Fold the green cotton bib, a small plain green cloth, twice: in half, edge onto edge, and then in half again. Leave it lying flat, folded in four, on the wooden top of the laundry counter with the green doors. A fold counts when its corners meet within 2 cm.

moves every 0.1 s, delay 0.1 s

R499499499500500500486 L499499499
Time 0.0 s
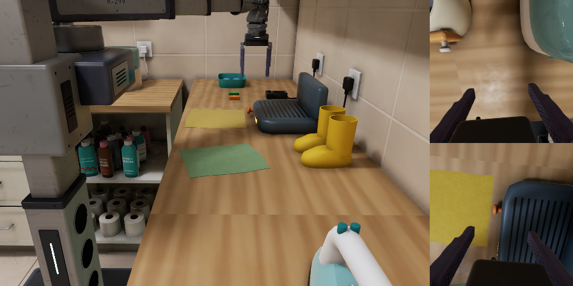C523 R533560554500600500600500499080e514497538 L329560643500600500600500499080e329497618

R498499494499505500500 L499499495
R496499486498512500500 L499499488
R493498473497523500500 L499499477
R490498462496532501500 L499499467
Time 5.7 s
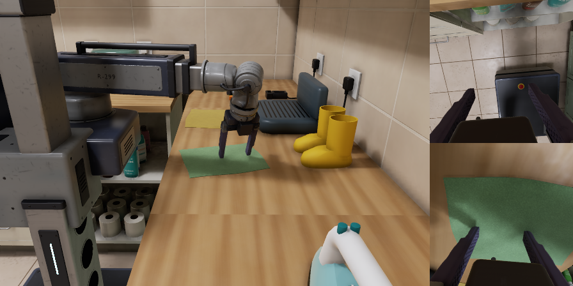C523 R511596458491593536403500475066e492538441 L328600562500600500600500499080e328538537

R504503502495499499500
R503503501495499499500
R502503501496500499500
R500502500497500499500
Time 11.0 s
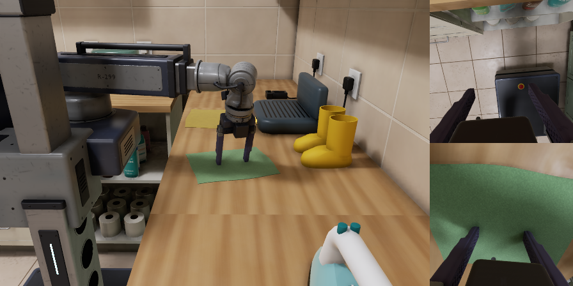C523 R509598452493597525403500475066e489538442 L328600562500600500600500499080e328538537

hold
hold
R500499501
hold
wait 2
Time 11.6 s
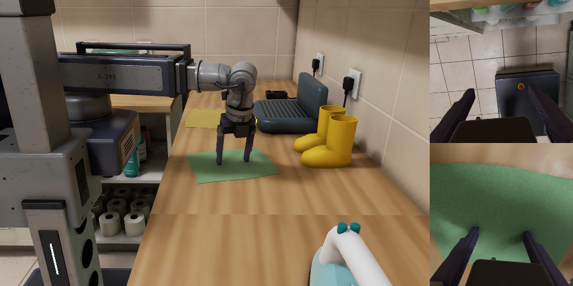C523 R509599452493597524403500475066e489538442 L328600562500600500600500499080e328538537

R499499500
R497496501504500501500
R496494502509500501500
R497494502508500501500
R499496501
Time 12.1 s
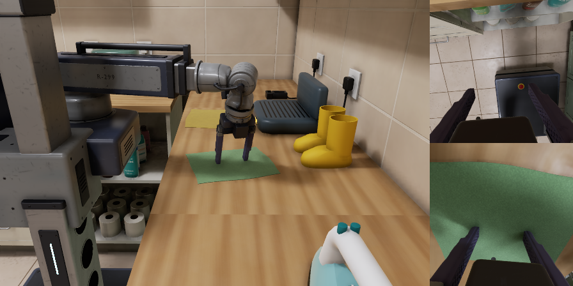C523 R508597453492595532403501475066e489538439 L328600562500600500600500499080e328538537

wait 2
R500500500
R500502500 L500502500
R500503501 L500504500
R499503501
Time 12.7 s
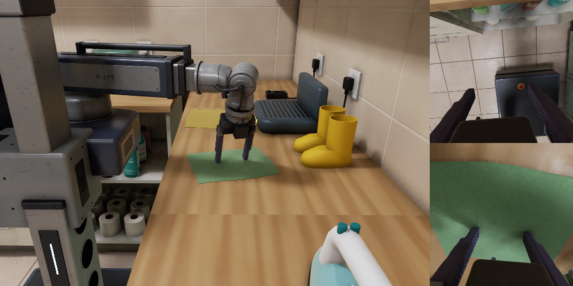C523 R509597453492594532403501475066e489538439 L328601562500600500600500499080e328538537

L499501501
hold
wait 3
R501500500499500500500
R502501500498500500500
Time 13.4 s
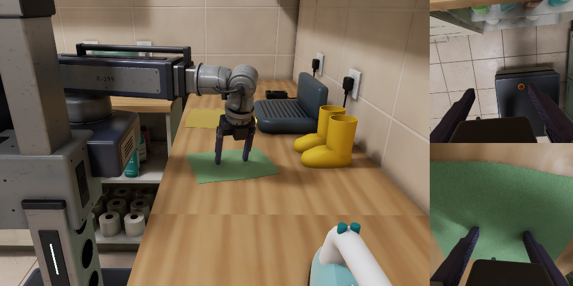C523 R508598453492594532403501475066e489539439 L328601562500600500600500499080e328539537

R502501500497500500500
R500501500
R500500500498500499500
R500499500500500500500
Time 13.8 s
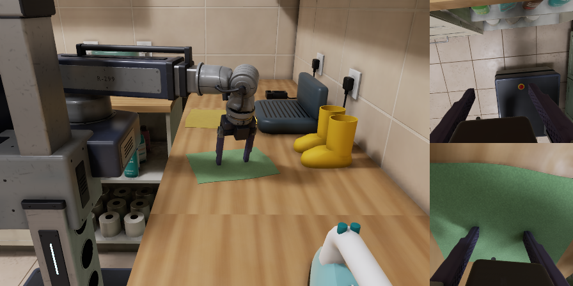C523 R509599453492595529403500474066e489539440 L328601562500600500600500499080e328539537

hold
hold
hold
hold
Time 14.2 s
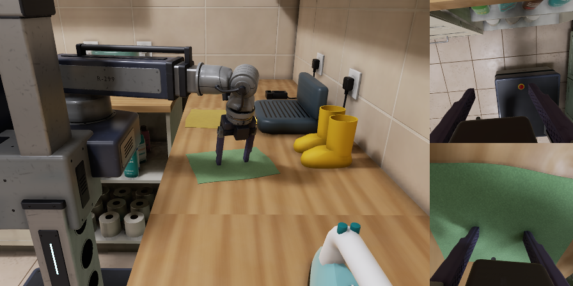C523 R509599453492595530403500474066e490539440 L328601562500600500600500499080e328539537

hold
R500500500499500500490
R500500500499500500490
R500500500499500500490
hold
R500500500500500500500
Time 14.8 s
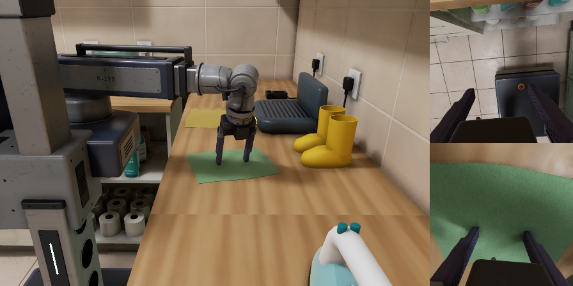C523 R509599453492595529403500474058e489539440 L328601562500600500600500499080e328539537

R500500500500500500490
hold
R500500500500500500503
hold
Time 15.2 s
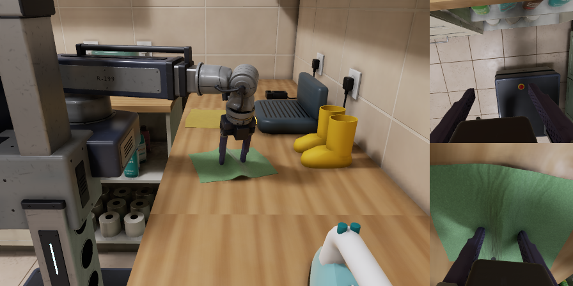C523 R509599453492595529403500474049e489539440 L328601562500600500600500499080e328539537

hold
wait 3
R500500501500501500490
R500500501500501500490
R500500500500500500490
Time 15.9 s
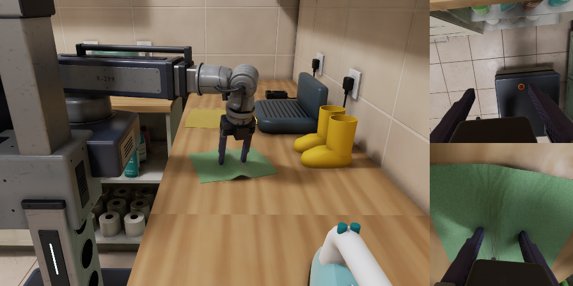C523 R509599453492595529403500475052e489539440 L328601562500600500600500499080e328539537

hold
R500500500500500500490
R500500501500500500490
R500500501500500500490
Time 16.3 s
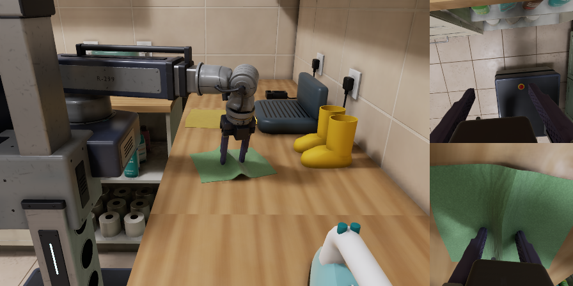C523 R509599453492595529403500474042e489539440 L328601562500600500600500499080e328539537

R500500501500500500490
hold
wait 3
R500499500501501500500
R500498500502501500500
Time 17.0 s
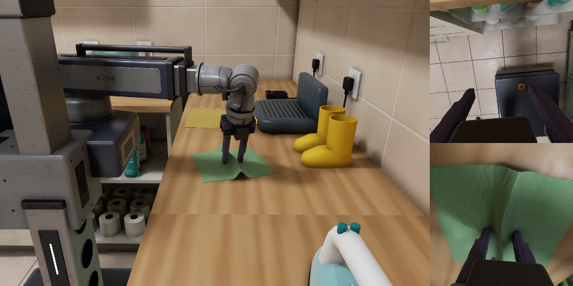C523 R509599453492595529403500474032e489539440 L328601562500600500600500499080e328539537

R500498500502500500503
hold
hold
R499499501
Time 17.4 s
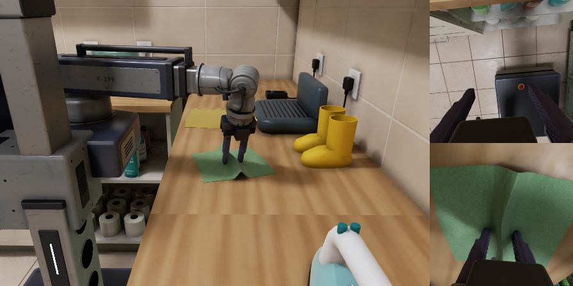C523 R509598453492595531403500474032e490539439 L328601562500600500600500499080e328539537

hold
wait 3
R500499500500500500465
hold
hold
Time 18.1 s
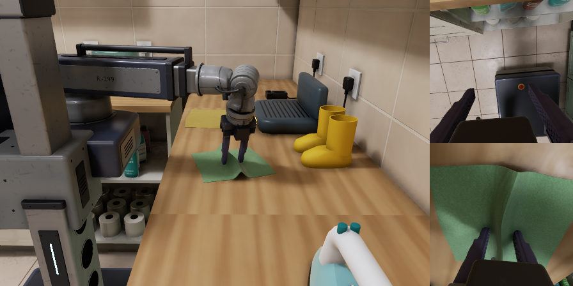C523 R509598453492595531403500474035e490539439 L328601562500600500600500499080e328539537

R499499501
hold
hold
hold
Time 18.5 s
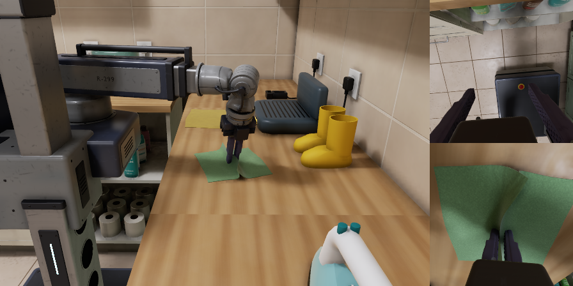C523 R509598453492595531403500474002e489539439 L328601562500600500600500499080e328539537

hold
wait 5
R500495500e501496500 L500496500e500496500
R500488500e501489500 L500488500e500489500
R499478500e501481499 L499479501e500481500
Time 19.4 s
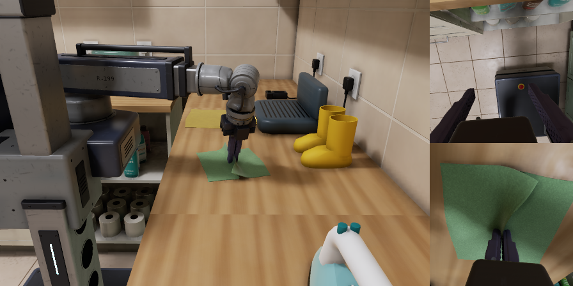C523 R509597453492595531403500474002e490537439 L328600562500600500600500499080e328537537

R499471501e501476498 L499471501e500476500
R499466501e502474497 L499467501e500474500
R500468500e502475497 L500468500e500475500
R500469500e502475498 L500468500e500475500
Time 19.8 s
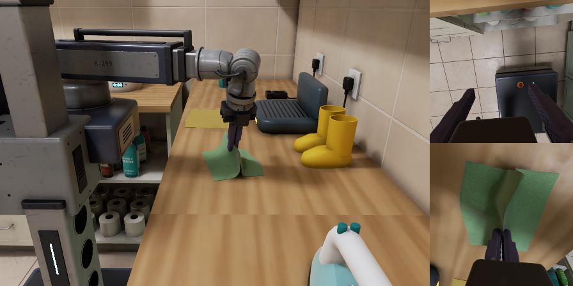C523 R509587453492594533403500474002e490528438 L328590562500600500600500499080e328528537

R500470501498500500500e501475500 L500470500e500475500
R500475501e500475503 L499475501e500475500
Re499484503 L499484501e500484500
hold
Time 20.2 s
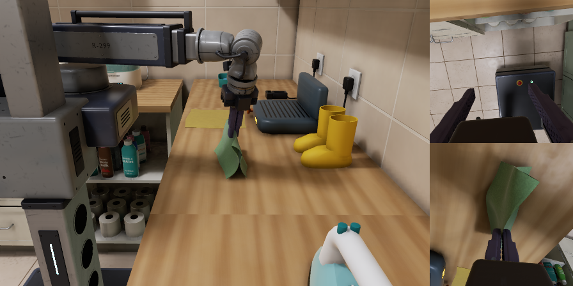C523 R509578453492595531403500474002e490518439 L328581562500600500600500499080e328518537

R499500500
hold
hold
hold
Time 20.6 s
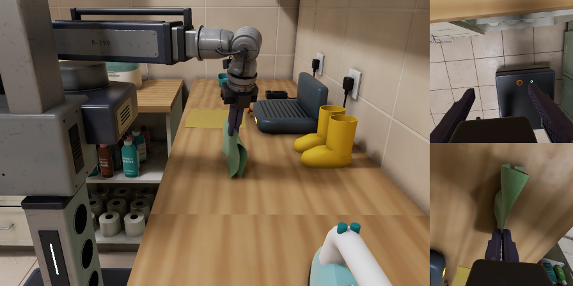C523 R509578453492595531403500474002e490519439 L328581562500600500600500499080e328519537

hold
hold
hold
hold
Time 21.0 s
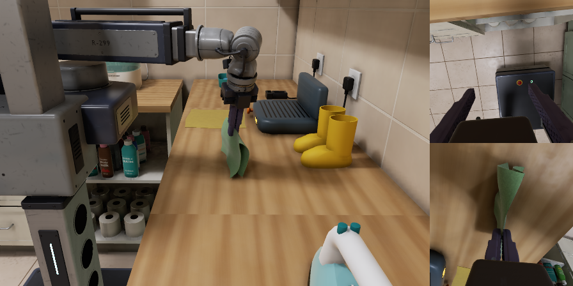C523 R509578453492595531403500474002e490519439 L328581562500600500600500499080e328519537

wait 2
R515499505
R527499508
R526499507
hold
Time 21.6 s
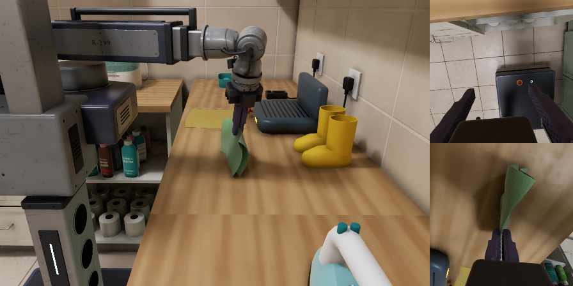C523 R515578454491595531403500474002e497519440 L328581562500600500600500499080e328519537

hold
hold
hold
hold
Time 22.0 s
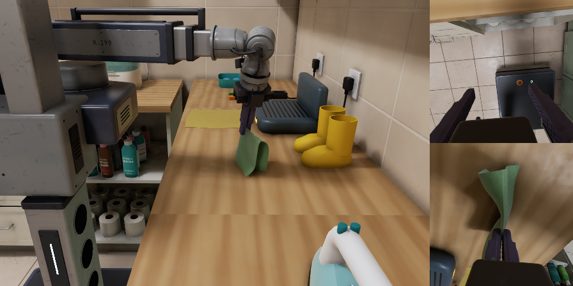C523 R517578455492595531403500474002e497519440 L328581562500600500600500499080e328519537

hold
hold
R499499501
hold
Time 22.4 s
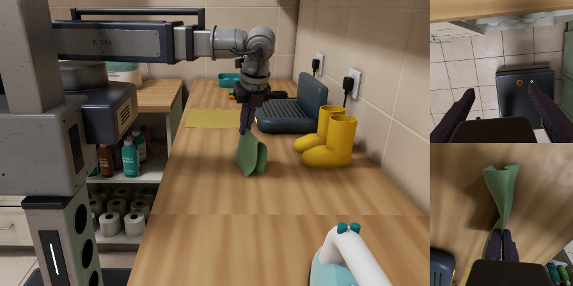C523 R517578455492595531403500474002e497519440 L328581562500600500600500499080e328519537

hold
hold
hold
hold
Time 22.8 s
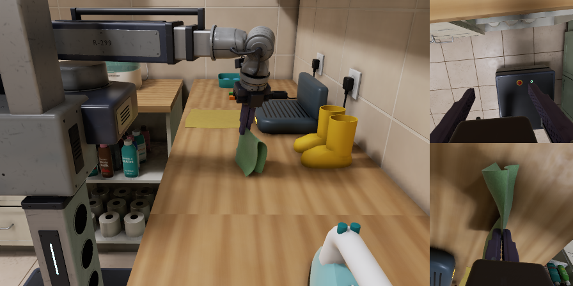C523 R517578455492595531403500474002e497519440 L328581562500600500600500499080e328519537

hold
hold
hold
R499501500 L500501500
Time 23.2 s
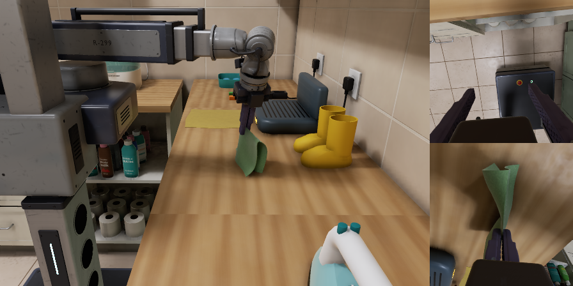C523 R517578455492595531403500474002e497519440 L328581562500600500600500499080e328519537

R499506500e500507500 L500506500e500507500
R500511501e500512500 L500512500e500512500
R500512501e500513500 L499513501e500513500
hold
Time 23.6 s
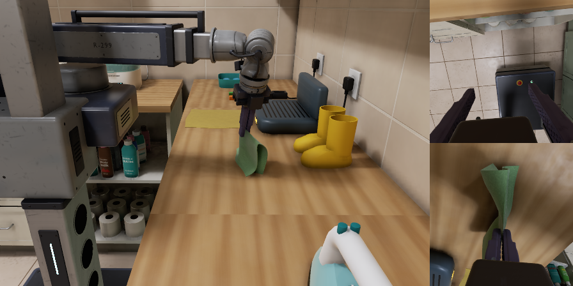C523 R517581455492595531403500474002e497522440 L328584562500600500600500499080e328522537

hold
hold
hold
R511499503
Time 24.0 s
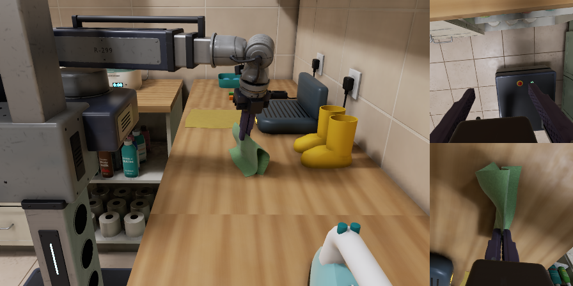C523 R517582455492595531403500474002e497523440 L328585562500600500600500499080e328523537

R521499506500501500500
R520499506
hold
hold
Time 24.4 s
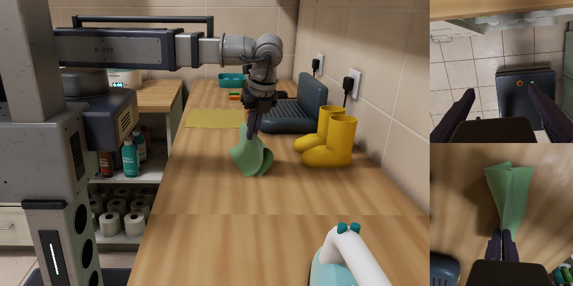C523 R523582456492595531403500475002e503523441 L328585562500600500600500499080e328523537

R499499500
hold
hold
hold
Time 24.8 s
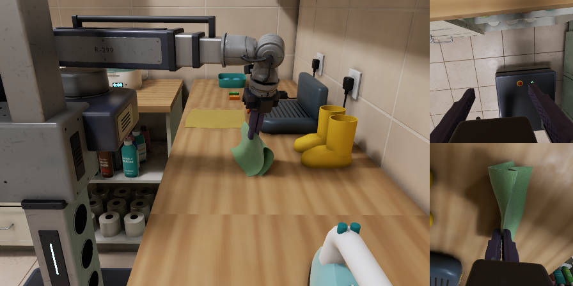C523 R523582456492595531403500475002e503523441 L328585562500600500600500499080e328523537

hold
hold
hold
hold
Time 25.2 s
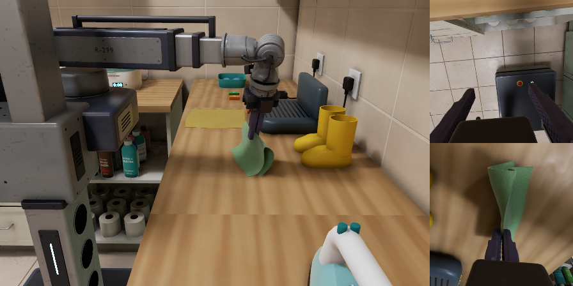C523 R523582456492595531403500475002e503523441 L328585562500600500600500499080e328523537

hold
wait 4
R499502501e499503500 L500503500e500503500
R499508501e499509500 L500509500e500509500
R499513501e499513500 L500513500e500513500
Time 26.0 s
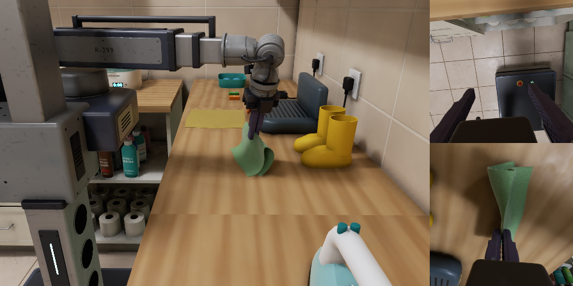C523 R523583456492595531403500475002e503524441 L328586562500600500600500499080e328524537

R500511500e500512500 L499511501e500512500
hold
hold
hold
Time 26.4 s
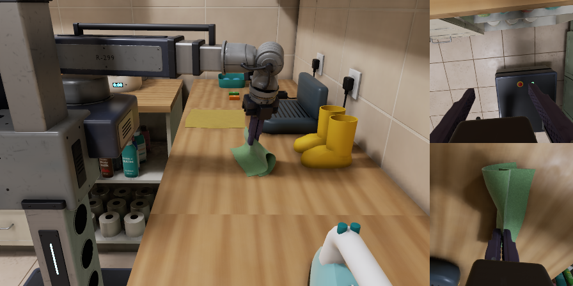C523 R523586456492595531403500475002e503527441 L328589562500600500600500499080e328527537

hold
R510499503 L500500500
R519499506500499499500
R518499506
R508499503
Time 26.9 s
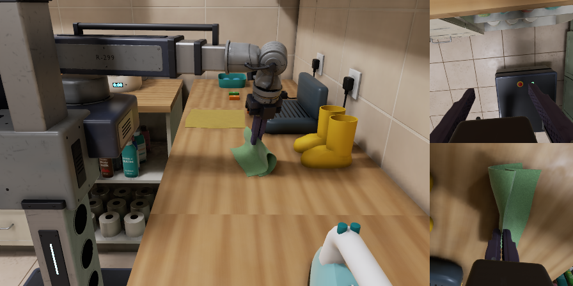C523 R527586458492595531403500474002e508527442 L328589562500600500600500499080e328527537

hold
R499499500
hold
hold
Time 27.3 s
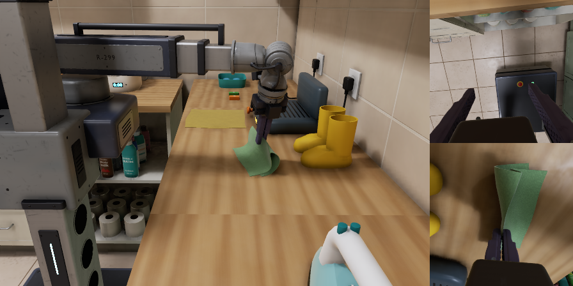C523 R528586458492595531403501474002e508527442 L328589562500600500600500499080e328527537

R499501500 L499502501
R499507500e501508500 L499507501e500508500
R499512500e501513500 L499513501e500513500
R500514501e501515500 L500514500e500515500
Re501509500 L500509500
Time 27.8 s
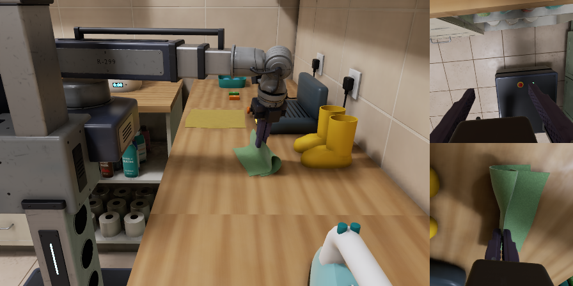C523 R528590458492595531403501474002e508531442 L328593562500600500600500499080e328531537

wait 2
R499499500
hold
R502499501499500503500
R506499502498500508500
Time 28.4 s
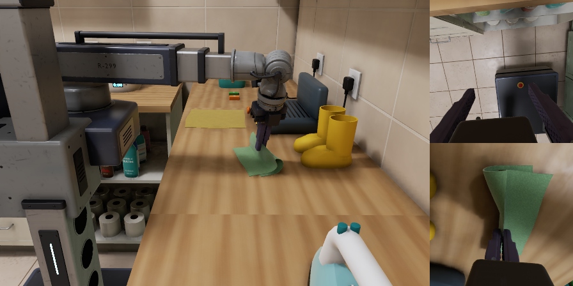C523 R528591458492595531403501474002e509532442 L328594562500600500600500499080e328532537

R511498503497500512500
R512496504497500514500
R510496503497500511500
R505497502
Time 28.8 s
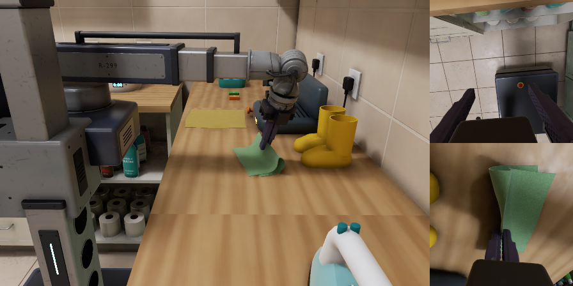C523 R532590459478594527404485475002e522532445 L329594562500600500600500499080e328532537

R501498501499500502500
hold
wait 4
R499499501
R499503501e500504499 L499504501e500504500
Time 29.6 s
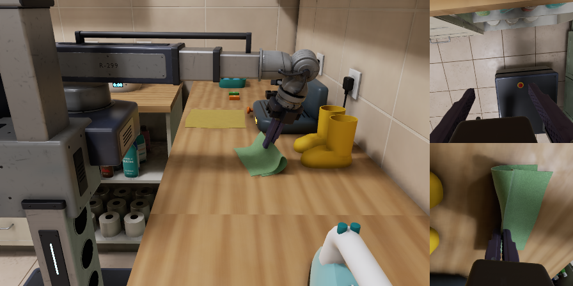C523 R533590459475593526405481475002e524532445 L329594562500600500600500499080e328532537

R499509501e500510499 L499510501e500510500
R500514500e500515499 L499515501e500515500
R500513500e500514499 L499514500e500514500
hold
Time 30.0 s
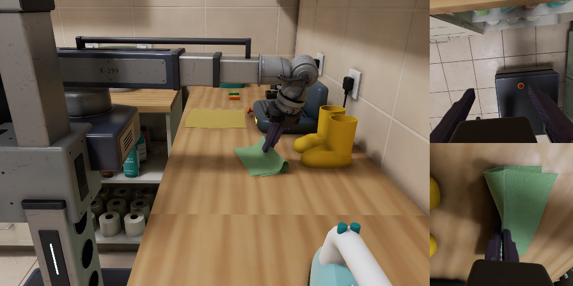C523 R533595459475593526405481475002e524536445 L328599562500600500600500499080e328536537

hold
hold
R502496501499500504500
R506495502499500508500
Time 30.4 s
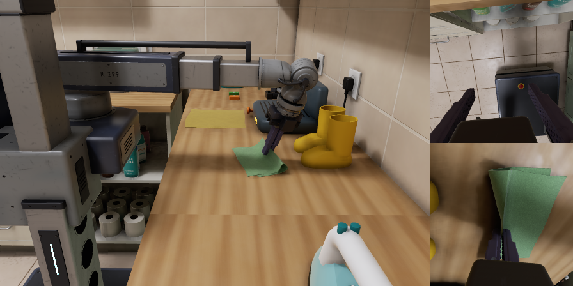C523 R533595459474593526405480475002e525537445 L328599562500600500600500499080e328537537

R509493503498500510500
R508493503498500510500
R505494502498500507500
hold
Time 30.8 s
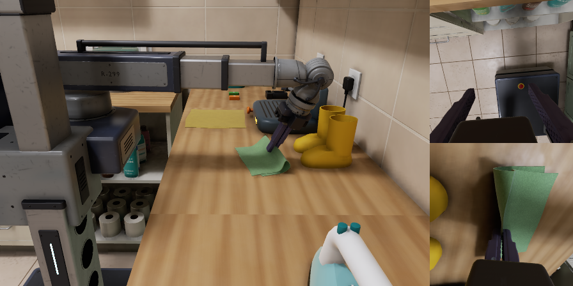C523 R537593460463590524408468476002e535537447 L328599562500600500600500499080e328537537

hold
hold
hold
R499500501 L500501501
R499504500e499505500 L500505501e500505500
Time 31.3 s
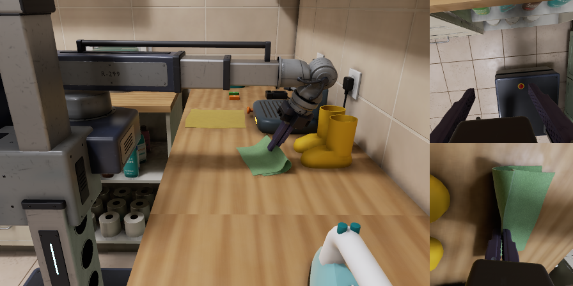C523 R537593460462590523409467476002e535537447 L328599562500600500600500499080e328537537

R499509500e500510500 L500509500e500510500
R499509500e500511499 L499510500e500511500
R499505501 L499506500
hold
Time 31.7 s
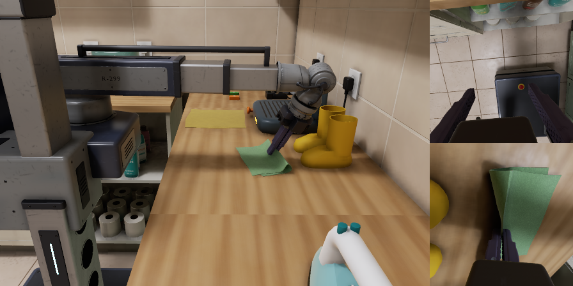C523 R536596460462590523409468476002e535540447 L328602562500600500600500499080e328540537

hold
hold
R502499500500500500520
R503499500
R504499501500500501500
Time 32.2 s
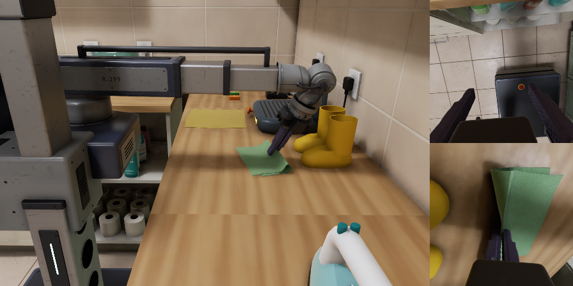C523 R537596460462590523408468476002e536540447 L328602562500600500600500499080e328540537

R503499501
R504499502
R505499502
R507499503
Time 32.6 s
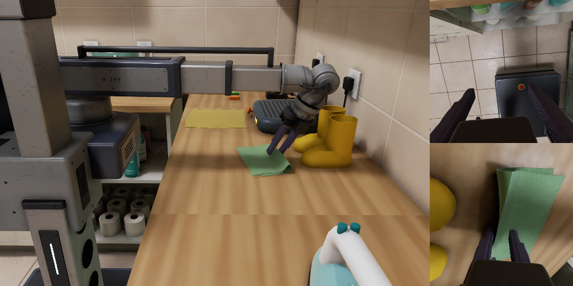C523 R539596460461589523409467476022e538540448 L328602562500600500600500499080e328540537

R509499503
R509499503
R509499502
hold
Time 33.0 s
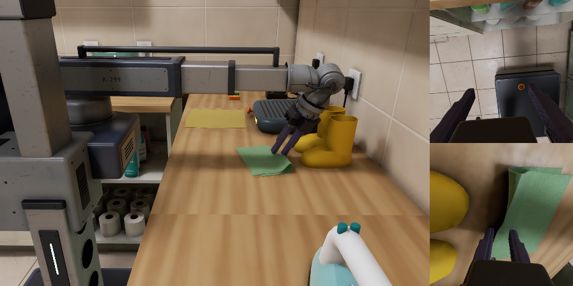C523 R542596461461589523409467476022e541540449 L328602562500600500600500499080e328540537

R502499501
hold
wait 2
R499496500 L499497501
R499490500e500491499 L499491501e500491500
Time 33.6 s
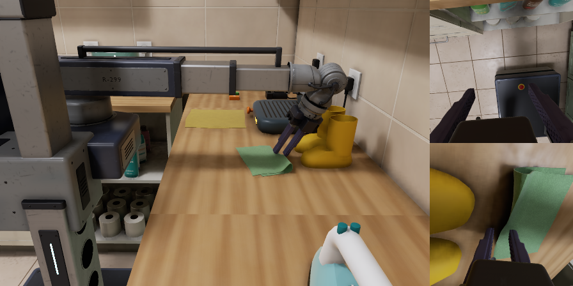C523 R543596462461589523409467476022e542540449 L328602562500600500600500499080e328540537

R499481500e500483499 L499482500e500483500
R500473500e502477499 L500474500e500477500
R500469500e503474498 L500469500e500474500
R500469501e502475499 L500470501e500475500
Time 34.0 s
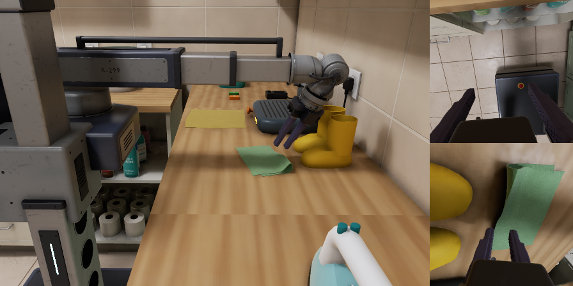C523 R543588462461589524409466476022e543532448 L328594562500600500600500499080e328532537

R499474501e498475500 L499474500e500475500
R499482501e497482501 L499481500e500482500
hold
L499499501
